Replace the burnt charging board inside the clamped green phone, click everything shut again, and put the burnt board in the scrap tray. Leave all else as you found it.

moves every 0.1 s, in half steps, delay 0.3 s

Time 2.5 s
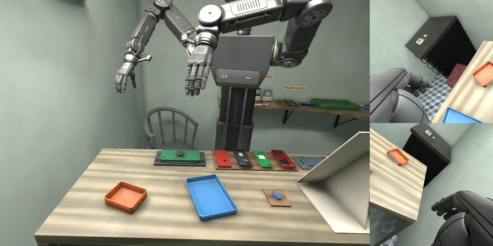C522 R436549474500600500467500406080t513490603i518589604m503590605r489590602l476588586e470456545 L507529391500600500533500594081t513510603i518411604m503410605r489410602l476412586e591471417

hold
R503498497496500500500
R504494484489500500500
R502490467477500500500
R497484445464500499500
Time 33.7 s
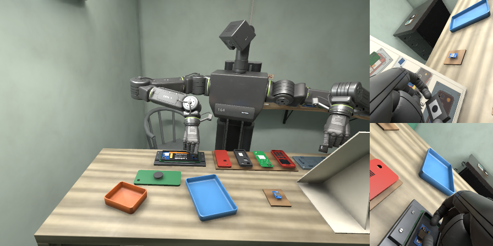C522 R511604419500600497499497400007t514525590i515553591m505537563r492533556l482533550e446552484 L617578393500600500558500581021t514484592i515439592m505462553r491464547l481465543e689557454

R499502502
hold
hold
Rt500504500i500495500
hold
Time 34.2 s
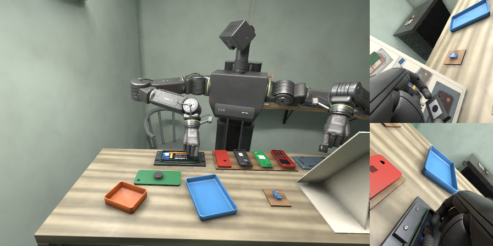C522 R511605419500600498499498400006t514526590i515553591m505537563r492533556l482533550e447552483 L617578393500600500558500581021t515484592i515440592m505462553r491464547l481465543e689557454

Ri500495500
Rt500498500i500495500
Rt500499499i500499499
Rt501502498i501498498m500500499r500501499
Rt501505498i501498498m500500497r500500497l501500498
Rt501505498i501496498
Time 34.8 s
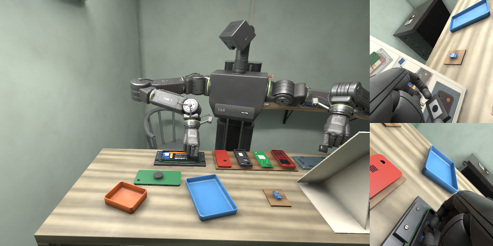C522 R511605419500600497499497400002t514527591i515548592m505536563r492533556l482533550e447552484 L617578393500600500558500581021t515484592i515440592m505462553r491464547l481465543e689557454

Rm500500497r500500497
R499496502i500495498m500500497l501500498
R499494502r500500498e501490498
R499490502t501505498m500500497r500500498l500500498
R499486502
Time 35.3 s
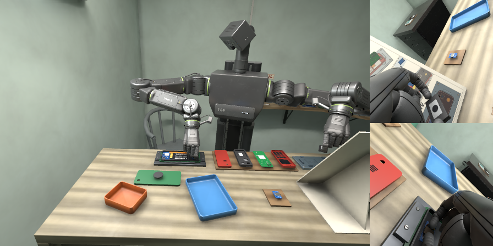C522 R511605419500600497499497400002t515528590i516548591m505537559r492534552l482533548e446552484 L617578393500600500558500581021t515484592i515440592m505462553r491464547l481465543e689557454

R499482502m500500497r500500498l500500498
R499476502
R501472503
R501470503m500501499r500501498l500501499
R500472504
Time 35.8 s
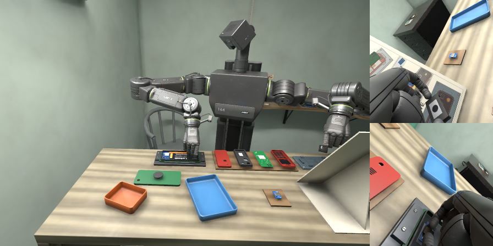C522 R511603419500600497499497400002t515527590i515548592m505537555r492533550l482533545e446550484 L617578393500600500558500581021t515484592i515440592m505462553r491464547l481465543e689557454

R499478504
R499486502
Rm500500499r499501499l500501499
hold
R499498502
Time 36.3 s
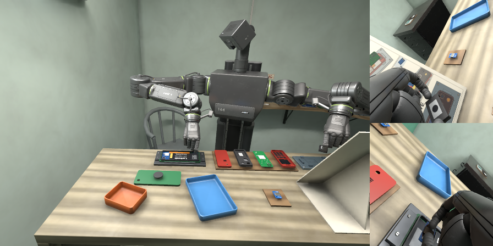C522 R511598419500600497499497400003t515527590i515548592m505538553r492534548l482534544e446548484 L617578393500600500558500581021t515484592i515440592m505462553r491464547l481465543e689557454

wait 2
R497488501
R493478495
R477472476497496501500
R455476455497492501500
R431484429496486500500
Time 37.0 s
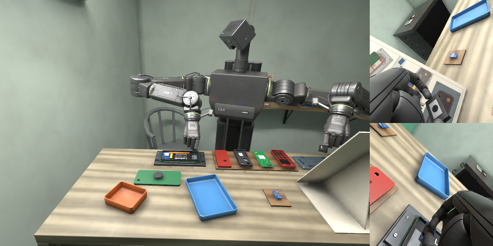C522 R511597419500600497499497400003t515527590i515548592m505538552r491535547l482535543e446547484 L617578393500600500558500581021t515484592i515440592m505462553r491464547l481465543e689557454

R413492412494484498500e494498517
R404496402492482499500
R399498398490482498500
R400498396490480498500
R400498396490480498500
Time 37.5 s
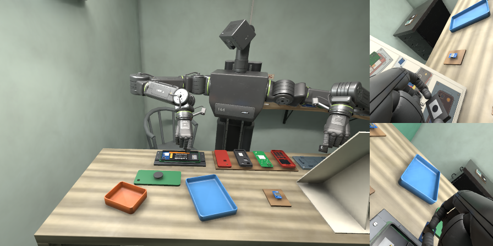C522 R500593407501600496506496400003t515527590i515548592m505538552r491535547l482535543e445546487 L617578393500600500558500581021t515484592i515440592m505462553r491464547l481465543e689557454

R400500396492482499500
R398500396491482501500
R400500396489482500500
R400498396489482500500
R408498404491482501500
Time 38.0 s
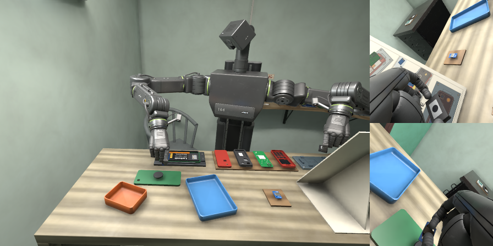C522 R480593386503600491520491402003t515527590i515548592m505538552r491535547l482535543e448549481 L617578393500600500558500581021t515484592i515440592m505462553r491464547l481465543e689557454

R420500417492484499500
R446510444
R471520470
R489520489497498501500
hold
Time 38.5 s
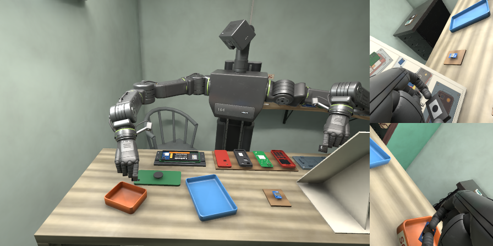C522 R461593366505599487532486406003t515527590i515548592m505538552r491535547l482535543e458554466 L617578393500600500558500581021t515484592i515440592m505462553r491464547l481465543e689557454

hold
hold
hold
hold
hold
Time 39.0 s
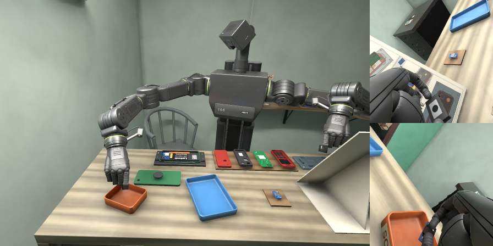C522 R459596363505599485533484407003t515527590i515548592m505538552r491535547l482535543e459556464 L617578393500600500558500581021t515484592i515440592m505462553r491464547l481465543e689557454

R501498503
hold
Rt499505498r500501500
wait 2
R501506503
R501518503
R499530502e506510496
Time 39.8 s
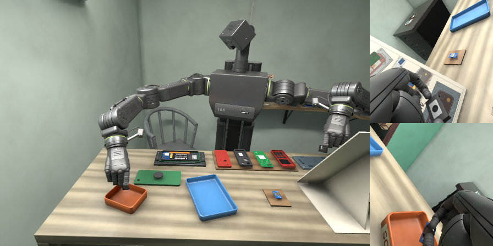C522 R459596363505599485533484407002t513527590i515548592m505538552r491536547l482535543e460556463 L617578393500600500558500581021t515484592i515440592m505462553r491464547l481465543e689557454

R499538502e507514494
R499540502e507516494
R499540504
R499534504
R499528504
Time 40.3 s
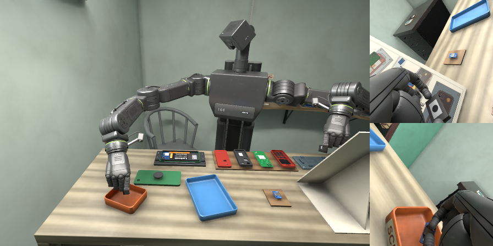C522 R459601363505599485533484407002t513527590i515548592m505538552r491536547l482535543e460558463 L617578393500600500558500581021t515484592i515440592m505462553r491464547l481465543e689557454

R501518503
hold
hold
hold
Rt502504499i501496498
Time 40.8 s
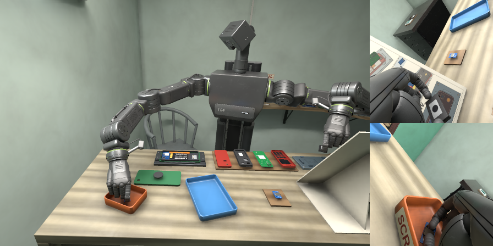C522 R459607363505599485533484407002t513528590i515548592m505538552r491536547l482535543e461561463 L617578393500600500558500581021t515484592i515440592m505462553r491464547l481465543e689557454

Rt500501499i500499499
Rt500499500i500501500
Rt500498500
Rt500497500i500502500
Ri499504500m500499504r500498502l500498502
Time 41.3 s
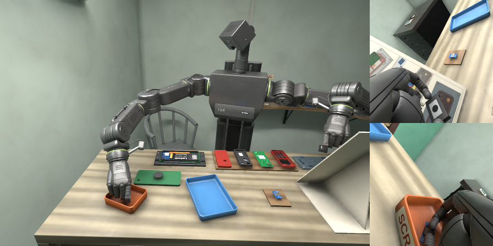C522 R459607363505599485533484407003t513527590i515548592m505538552r491536547l482535543e461561463 L617578393500600500558500581021t515484592i515440592m505462553r491464547l481465543e689557454

Rt501500500m500498506r500498505l500499504
Rm500499506r500500504l500499503
R500496504i500501500m500500505r500500503
R500488504m500501504l500500501
R500474504r500500502
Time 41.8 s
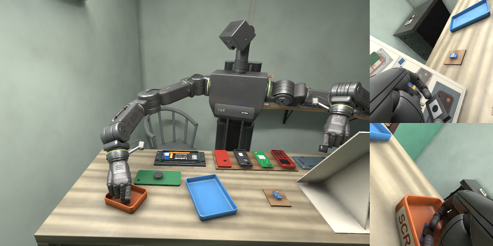C522 R459607363505599485533484407006t514526590i515552592m505536558r491534551l482533546e461561463 L617578393500600500558500581021t515484592i515440592m505462553r491464547l481465543e689557454

R503446503r500500502l501500501
R512424502m500500501l501500501
R545426504502504501500r500500502l500500501
R587442507503508499500l500500501e490454509 Le501498498
R619466508504510500500l500500501
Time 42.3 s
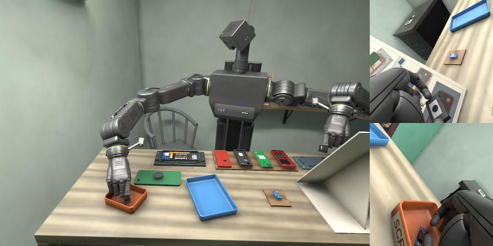C522 R459600363505599485533484407006t514526590i515553592m505537562r492534554l482533547e460558464 L617578393500600500558500581021t515484592i515440592m505462553r491464547l481465543e689557454

R635484510504512500500l500500501
R644494509504512500500l500500501
R646498510504512500500
R646498510504514500500l501500501e534464466
R643498511504514500500e543466460 Le498490499
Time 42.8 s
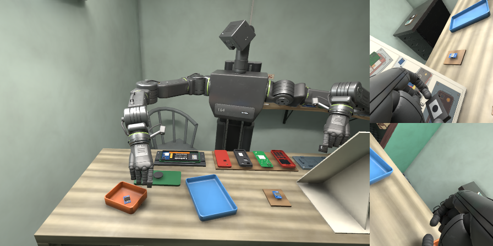C522 R481593364503599487527487405006t514526590i515553592m505536562r492534555l482533549e459549464 L617578393500600500558500581021t515484592i515440592m505462553r491464547l481465543e689557454

R643498511504514500500e552468453
R643498511504512500500
R644498509504512500500
R642498508504514500500
R644498509504514500500e584484446
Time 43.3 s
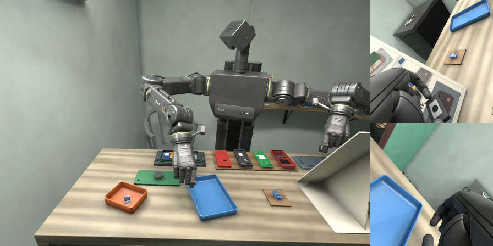C522 R510593365502600490518490402006t514526590i515553592m505536562r492534555l482533550e467543457 L617578393500600500558500581021t515484592i515440592m505462553r491464547l481465543e689556454

R641498510504514500500
R643498511504512500500
R641498510504512501500
R644498509504512501500
R640500510504512501500
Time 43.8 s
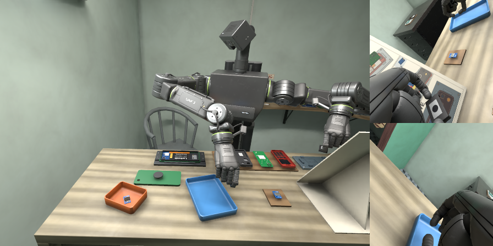C522 R540593367501600494509494401006t514526590i515553592m505536562r492534555l482533550e483540446 L617578393500600500558500581021t515484592i515440592m505462553r491464547l481465543e689556454

R627508509504512501500e609528472
R603516509502510501500e591546479
R567524508e561548486
R532528506 L497498503
R509522504
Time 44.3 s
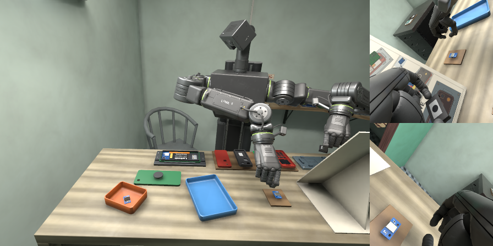C522 R567594368499600497500497400006t514526590i515553592m505536562r492534555l482533550e506543439 L617578393500600500558500581021t515484592i515440592m505462553r491464547l481465543e689556454

hold
R499504502501500498500
hold
hold
hold
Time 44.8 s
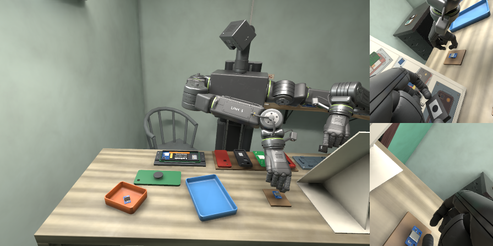C522 R571598368500600497499497400006t514526590i515553592m505536562r492534555l482533550e509548438 L617578393500600500558500581021t515484592i515440592m505462553r491464547l481465543e689556454

hold
hold
R497496503
hold
hold
R497498503
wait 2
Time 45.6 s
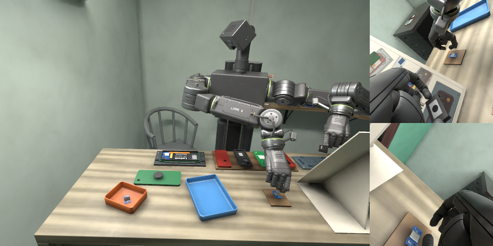C522 R571598368500600498499498400006t514526590i515553592m505536562r492534555l482533550e509548438 L617578393500600500558500581021t515484592i515440592m505462553r491464547l481465543e689556454

hold
R503508503
R506518502e510524497
R507528503e514538497
R507532503e514538497
R505532504
R501528503
hold
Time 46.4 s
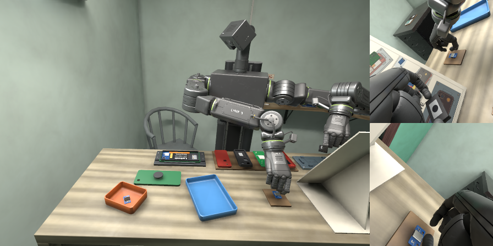C522 R572601368500600498499498400006t514526590i515553592m505536562r492534555l482533550e510552438 L617578393500600500558500581021t515484592i515440592m505462553r491464547l481465543e689556454

hold
hold
hold
Rt500502500i500497500
Rt500504500i500495500
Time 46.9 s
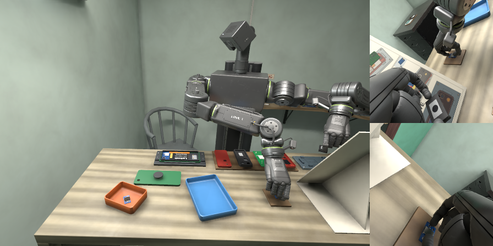C522 R572605368500600498499498400006t514526590i515553592m505536562r492534555l482533550e510555438 L617578393500600500558500581021t515484592i515440592m505462553r491464547l481465543e689557454

hold
Rt500503500i500495500
R499500504499500502500t500499500i500499499
Rt501502499i501497498m500500499r500500499l500500499
Rt501503498i501496497m500500497r500500497l500500498
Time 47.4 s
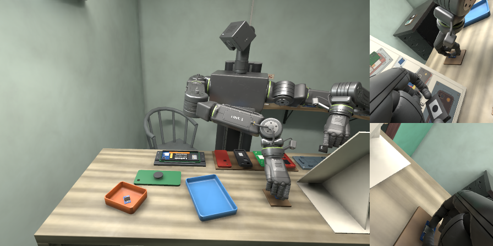C522 R572605368500600498499498400002t514528590i515549592m505536562r492534555l482533550e510555438 L617578393500600500558500581021t515484592i515440592m505462553r491464547l481465543e689557454

R499498502t501504498
R499496502i501495498m500500497l500500498
R499490502t501505498m500500497r500500498l501500498
R499486502t500505498r500500498
R499480504m500500497r500500498l500500498
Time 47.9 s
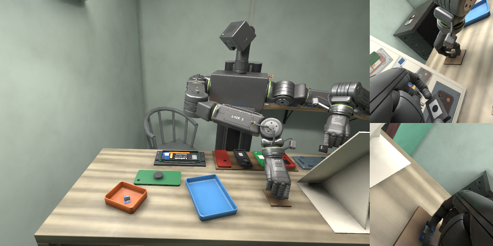C522 R572605368499600497499497400002t515528590i516549591m505536560r492534553l482533548e511555438 L617578393500600500558500581021t515484592i515440592m505462553r491464547l481465543e689557454

R499474504
R499470504m500500498r500500498l500500498
R499468502
R499472502m500501498r500501498l500501499
R499478502
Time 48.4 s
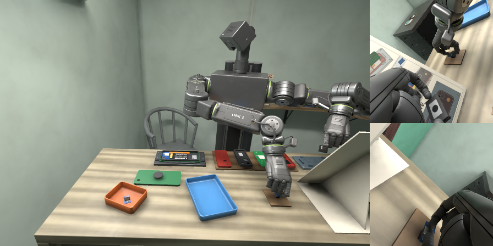C522 R572602368499600497499497400002t514528590i516548592m506537555r492534550l482533545e510553438 L617578393500600500558500581021t515484592i515440592m505462553r491464547l481465543e689557454

hold
hold
Rt501505498r500501499l500501499
hold
Lt502485495i501514493
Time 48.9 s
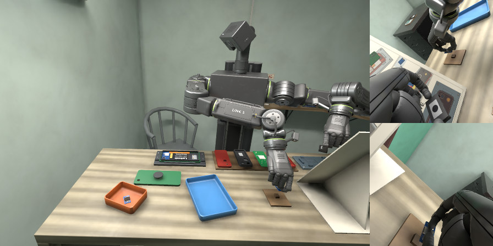C522 R572598368499600497499497400002t514528590i516548592m506537553r492535548l482534544e510551438 L617578393500600500558500581021t515484592i515440592m505462553r491464547l481465543e689557454

hold
R499492504
R496482505
R486474514
R465472530
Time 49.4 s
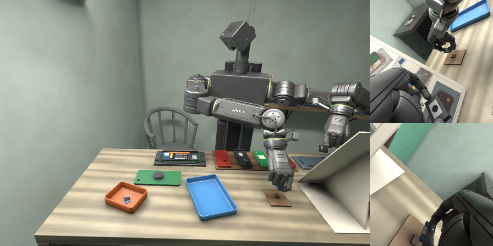C522 R572598368499600497499497400002t515528590i516548592m506538553r492536547l482535543e510551438 L617578393500600500558500581021t516485592i514440592m505462553r491464547l481465543e689557454

R442476551499502497500e422468514
R418484570e399446524
R403492583501504498500e389436535
R393498590e384442546 Lt499485496
R390500593502504501500e390444555
